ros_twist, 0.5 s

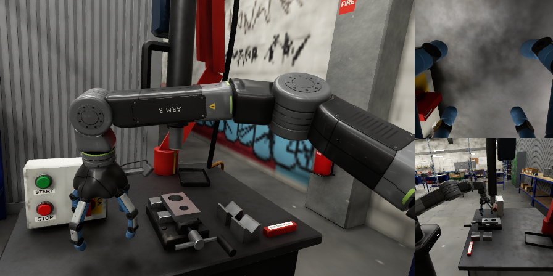R 507 371 853, 17 -7 -98, -70 70 -17, 112, tips 0 -64 146, 64 0 146, 0 64 146, -63 0 146. Camera -36 416 1157, 87 -45 -19, -44 -89 8

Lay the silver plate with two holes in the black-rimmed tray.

twist: {linear: {x: -0.039, y: -0.166, z: 0.066}, angular: {x: 0.01, y: 0.05, z: -0.02}}
gripper: {position: 0.112}
thumb: {thumb_x: 0.000, thumb_y: 0.000, thumb_z: 0.000}
index: {index_x: 0.000, index_y: 0.000, index_z: 0.000}
middle: {middle_x: 0.000, middle_y: 0.000, middle_z: 0.000}
ring: {ring_x: 0.000, ring_y: 0.000, ring_z: 0.000}
